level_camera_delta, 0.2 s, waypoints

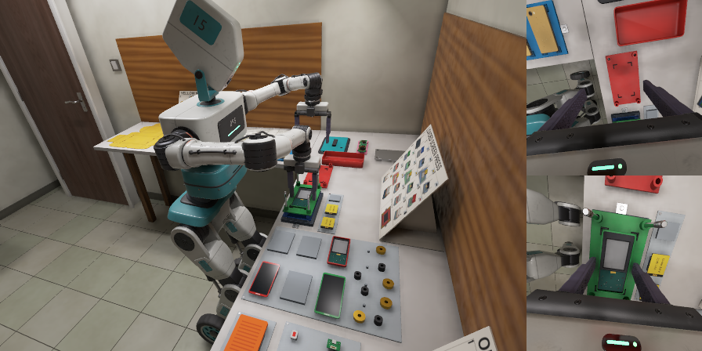R 98 652 947, 0 100 0, 94 0 -35, 78. L 177 536 1220, 0 100 0, 94 0 -35, 122. Base. Camera 1516, -5 50 86, 100 9 0

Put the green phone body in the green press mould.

R500492500 L501498494500500500460 B500500500
